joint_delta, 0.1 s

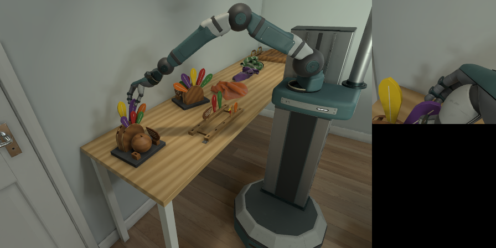R joints 58 51 75 3 43, 498 -629 212, 52 -6 -85, -1 -100 7, 20, tips 15 29 124, 24 64 126, 6 64 125. Torso joints 703. Base. Camera 1072 191 653, -65 -56 -52, -62 78 -7

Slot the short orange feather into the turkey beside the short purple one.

R502433586478505501t500500500i500500500m500500500 B500500500
